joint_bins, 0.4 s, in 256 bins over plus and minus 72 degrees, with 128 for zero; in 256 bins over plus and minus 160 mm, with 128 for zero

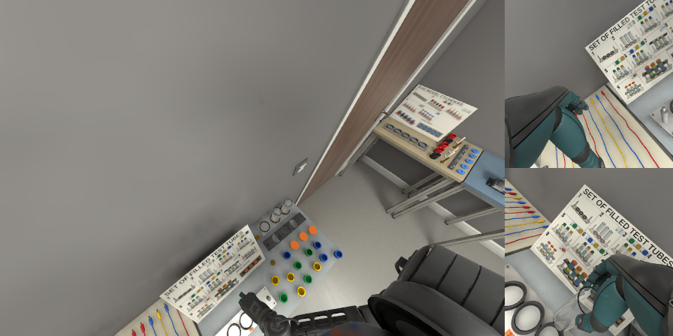R joints -27 18 -58 103 -48 -52 63, 154 14 169, 0 0 -100, 96 27 0, 43, tips 15 17 124, 24 74 126, 7 75 125, -10 43 56. L joints -13 87 -87 124 -62 -56 134, 82 367 243, 0 0 -100, -100 2 0, 96, tips 15 12 123, 21 -106 124, 4 -106 125, -13 -107 122. Torso joints 705. Base. Camera 217 -43 1057, 45 -34 -83, -60 -80 0

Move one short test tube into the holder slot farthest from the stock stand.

129 108 118 110 117 124 128 74 128 128 128 128 128 128 128 128 128 128 128 128 128 128 128 128 128 128 128 255 128 128 128 128 128 128 128 128 128 128 128 128 128 128 128 128
